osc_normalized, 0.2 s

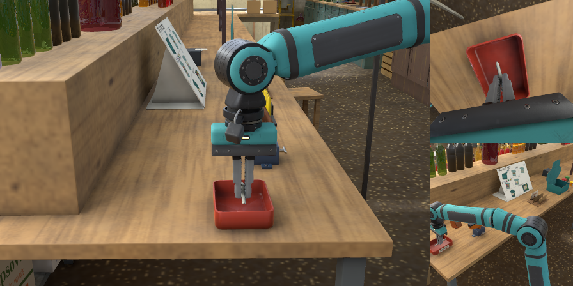R 675 321 931, 0 0 -100, 98 19 0, 6. Camera 575 1139 1290, 17 -93 -31, -98 -18 -1

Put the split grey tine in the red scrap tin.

[0.002, 0.002, -0.096, -0.002, 0.004, 0.000, 0.59]
